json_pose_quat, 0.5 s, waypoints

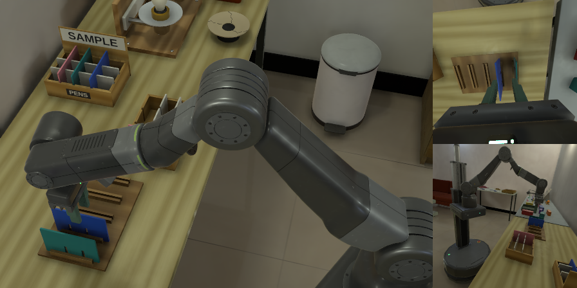R 618 303 144, 0 -1 -100, -46 89 -1, 31. Base. Camera -44 632 1119, 44 -50 -75, -75 -66 1
{"arm": {"position": [0.618, 0.303, 0.144], "rotation": [0.001, 0.234, -0.972, 0.004], "gripper": 0.031}, "base": [0.000, 0.000, 0.000]}

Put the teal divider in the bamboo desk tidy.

{"arm": {"position": [0.608, 0.338, 0.127], "rotation": [0.002, 0.230, -0.973, 0.002]}}
